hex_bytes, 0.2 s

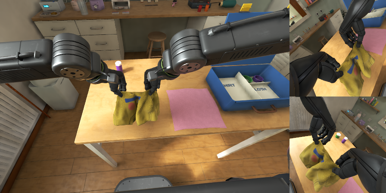R 20 327 279, -8 98 -19, -47 13 88, 1, tips 15 35 103, 17 50 106, 3 47 105, -11 42 103, -23 43 92. L -85 327 270, 10 98 -18, -33 -13 -94, 1, tips 16 -36 103, 19 -50 106, 3 -49 105, -10 -43 102, -23 -44 92. Base. Camera 541, 0 79 62, 100 0 0

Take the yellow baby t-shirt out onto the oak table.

84172B8C78397F37F5FFF7FD8147F98008008008008008008008008008008008008518D48CA7A680D810FFF800800800800800800800800800800800800800800800800800800
